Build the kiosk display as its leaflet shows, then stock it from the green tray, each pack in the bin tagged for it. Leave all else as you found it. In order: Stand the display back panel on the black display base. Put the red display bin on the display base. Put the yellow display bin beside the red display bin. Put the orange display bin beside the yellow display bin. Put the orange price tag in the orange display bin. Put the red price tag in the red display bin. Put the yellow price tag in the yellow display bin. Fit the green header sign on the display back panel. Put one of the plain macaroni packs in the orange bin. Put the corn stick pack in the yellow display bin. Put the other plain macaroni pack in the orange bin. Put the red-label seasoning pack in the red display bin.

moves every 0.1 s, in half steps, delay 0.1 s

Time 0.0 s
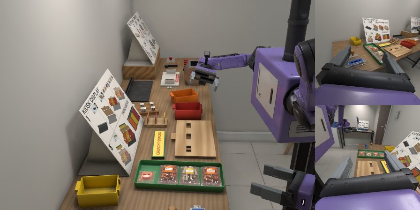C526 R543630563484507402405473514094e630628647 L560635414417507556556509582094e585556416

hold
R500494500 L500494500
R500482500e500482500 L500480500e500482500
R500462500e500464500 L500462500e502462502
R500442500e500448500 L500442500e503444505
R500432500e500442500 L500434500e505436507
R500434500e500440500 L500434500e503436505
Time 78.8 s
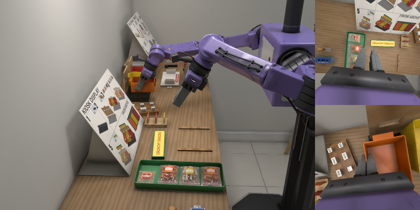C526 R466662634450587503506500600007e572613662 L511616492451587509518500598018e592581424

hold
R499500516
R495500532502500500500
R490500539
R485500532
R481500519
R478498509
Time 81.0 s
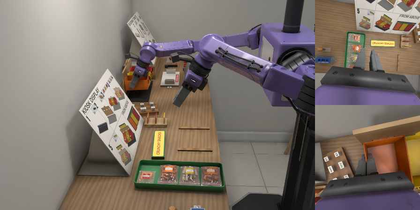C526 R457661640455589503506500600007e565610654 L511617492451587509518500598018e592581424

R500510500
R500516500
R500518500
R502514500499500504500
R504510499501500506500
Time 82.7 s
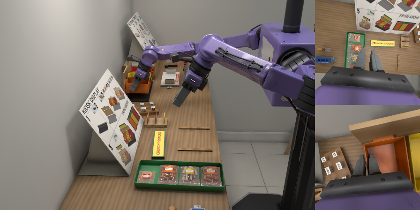C526 R458665640450587503506500600018e567613656 L511616492451587509518500598018e592581424

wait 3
R500478500
R502454500
R510426500
R521412493500500500540
R535424461500500500540e514478527
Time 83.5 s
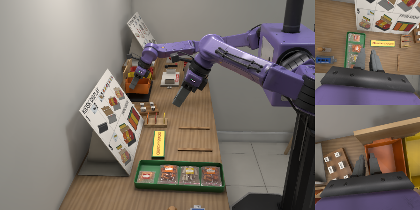C526 R458660640450587503506500600018e567611657 L511617492451587509518500598018e592581424

R543444424500500502528e511490518
R545472388500502502500e504502503
R544490367499502504500e495508491
R542502355501502504500
R543506351
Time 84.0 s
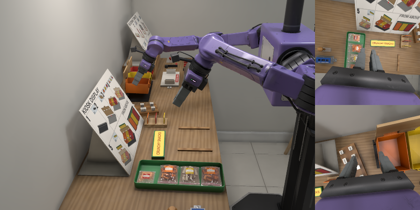C526 R465650627449586503507500600064e569608660 L511616492451587509518500598018e592581424

R543508349501502504500
R543508349499502504500
R543508349499500504500
R541510351499500504500e466510438
R540518357499500506500e467516432
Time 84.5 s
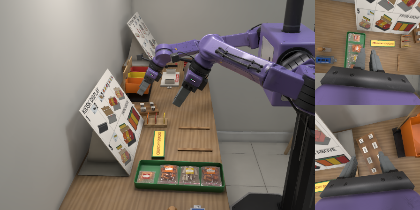C526 R473651599447584505508500600064e564609653 L511617492451587509518500598018e592581424

R536530370e471522430
R528542405e481524444
R517550444500500502500e490524462
R508540475e499522482
R503526492
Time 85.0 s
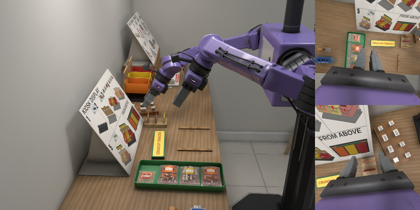C526 R479656576444583505508500600064e559613642 L511616492451587509518500598018e592581424

hold
hold
hold
R498516500
R494532501502498500500
R494552501
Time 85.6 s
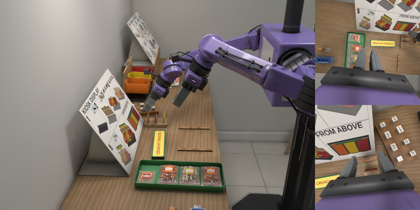C526 R479660575444583504508500600064e560615641 L511616492451587509518500598018e592581424

R496562499
R498560500
R500552500
R500534500
R502518500
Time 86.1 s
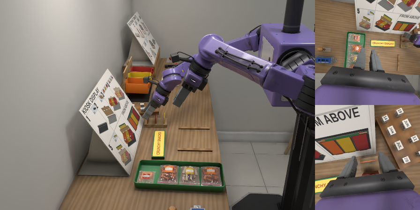C526 R479670575444583505508499600064e560619639 L511617492451587509518500598018e592581424

hold
hold
hold
R500500500500500500460
R500500500500500500460
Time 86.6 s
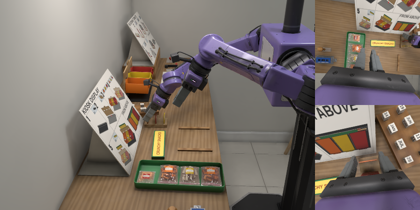C526 R479672575444583505507499600064e561620639 L511616492451587509518500598018e592581424

R500500500500500500460
R500500500500500500490
R500500500500500500490
R500500500500500500490
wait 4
R500474500
R501450506
R503422533500500502500
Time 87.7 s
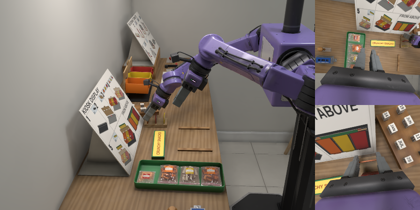C526 R479671575444583505507499600049e561620639 L511617492451587509518500598018e592581424

R507410566
R510404599e528460586
R513406620500500502500
R513414632
R514424638500500502500
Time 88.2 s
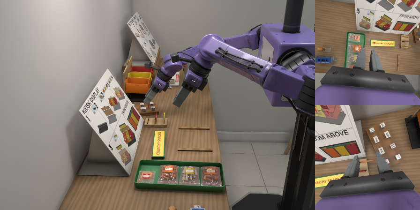C526 R480655589443582504507500600049e563613650 L511616492451587509518500598018e592581424

R515434644500500502500
R514440646500500502500
R516444651500500502500e580478582
R516448651500500502500
R515458653502500502500
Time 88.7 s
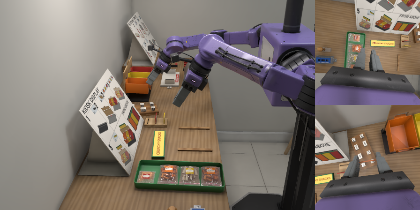C526 R483642616441581504507500600049e576607668 L511616492451587509518500598018e592581424

R517470653501500504500
R516492651
R514512638
R511536603500500502500
R506548562
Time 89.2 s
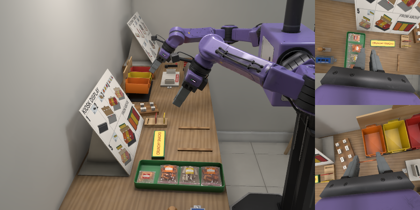C526 R485639644440580504507500600049e591603680 L511616492451587509518500598018e592581424

R504542527
hold
hold
hold
hold
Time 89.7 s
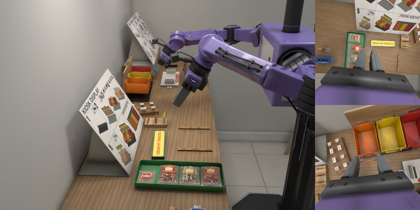C526 R486645649440580504507500600049e596604682 L511617492451587509518500598018e592581424

R489500502
R477500502
R465504502500498500500
R461508502e470516483
R469516501
R482520501
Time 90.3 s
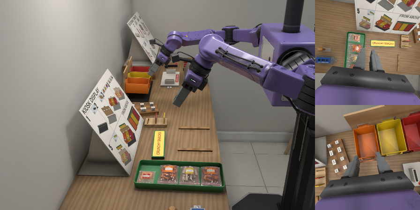C526 R482646650440580504506500600049e593605680 L511617492451587509518500598018e592581424

hold
R498510500
hold
hold
hold
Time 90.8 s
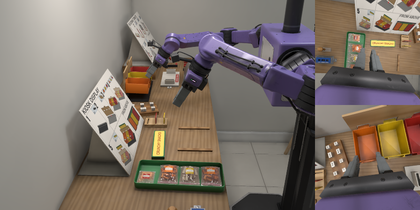C526 R480648650440580503506500600049e591607679 L511616492451587509518500598018e592581424

hold
R500502500
R498506500
R498512500
R498516500
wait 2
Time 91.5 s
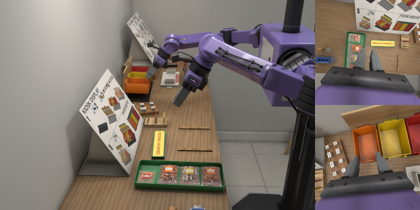C526 R479650650440580503506500600049e591607678 L511617492451587509518500598018e592581424

hold
hold
R500512500
R500522500
R500528500
R498526500
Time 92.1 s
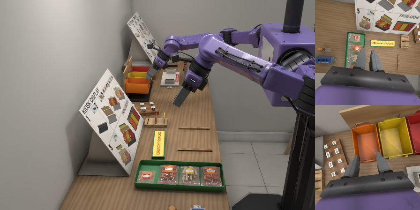C526 R479652650440580503506500600049e591608678 L511616492451587509518500598018e592581424

hold
R500510500
hold
hold
hold
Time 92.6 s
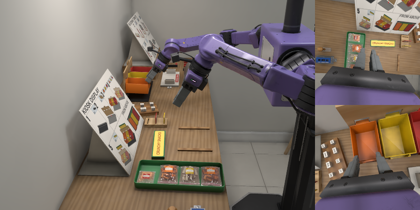C526 R479655650439579504506500600049e591609678 L511616492451587509518500598018e592581424

R500502500500500500513
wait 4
R500500500
hold
hold
R502476500
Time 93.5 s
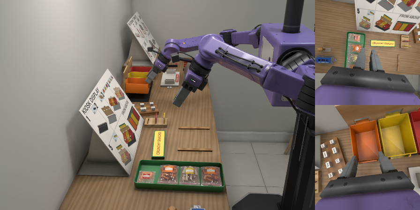C526 R479655650439579504506500600062e591609678 L511616492451587509518500598018e592581424

R507450495500500500503
R514434474500500498500
R521438445
R522462406
R518486377501502496500e460508475
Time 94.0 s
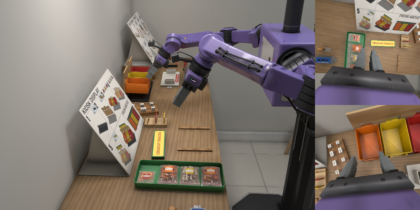C526 R481647646440580504506500600065e591606679 L511616492451587509518500598018e592581424

R515504359
R513512350499502496500
R513516346
R513518344499500496500
R513518344e427516429
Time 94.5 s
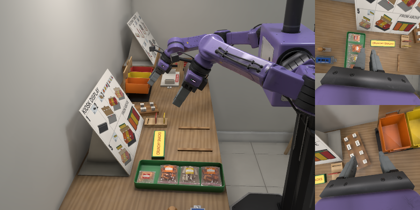C526 R484648619442581504507500600065e581608672 L511617492451587509518500598018e592581424

R513518344501500496500e426514421
R515518344501502496500e427514413
R513518346501502496500e430510407
R514526352e437512404
R512536366499500496500e449518406
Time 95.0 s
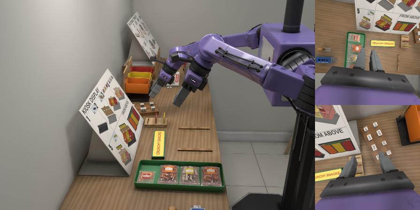C526 R487651590444583505508500600065e567610658 L511617492451587509518500598018e592581424

R510548402
R507552442
R504542476500500500500
R501526492
hold
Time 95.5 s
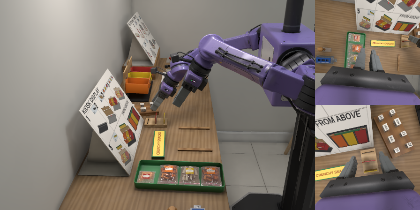C526 R488659575445584505508500600065e561614645 L511617492451587509518500598018e592581424

hold
hold
hold
R500514500
R500530500500498502500
R502550500
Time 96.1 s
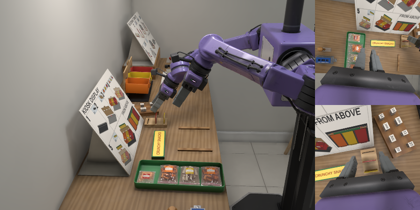C526 R488660575445583505508500600065e561615644 L511617492451587509518500598018e592581424

R502560500
R502560502
R500550500
R500532500
hold
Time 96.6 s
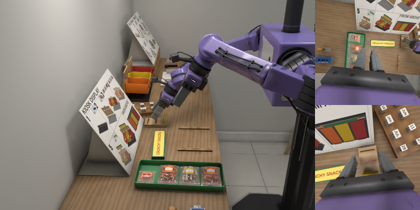C526 R488670575444583504507500600065e563619644 L511617492451587509518500598018e592581424

R500506500
hold
R502502500500500500460
R500500500500500500460
R500500500500500500460
